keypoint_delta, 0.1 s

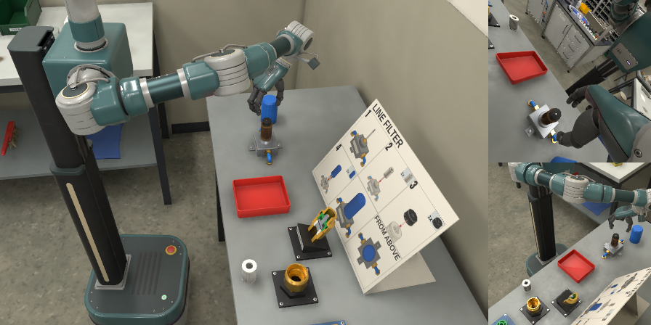R 84 810 1062, 0 100 0, -84 1 -54, 61, tips 15 9 124, 23 85 126, 6 85 125, -10 40 66, -21 39 59. Base. Camera 968, 1 70 71, 100 -1 0

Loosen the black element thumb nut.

R501503494515500466482498532t500500501i500500500m501500500r500500500l500500499 B500500500
